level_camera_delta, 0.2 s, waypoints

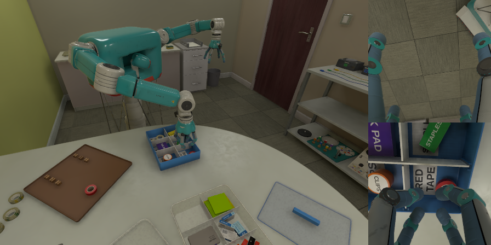R 7 561 656, 0 100 0, 95 0 -32, 28, tips 0 -19 123, 19 0 123, 0 21 123, -19 0 123. L 206 370 1311, 0 100 0, -57 0 -82, 126, tips 0 73 123, 73 0 123, 0 -73 123, -73 0 123. Base. Camera 645, 0 56 83, 100 0 0

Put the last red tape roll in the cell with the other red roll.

R457474477500489501499t500499500i501500500m500498500r499500500 L500500500 B500500500
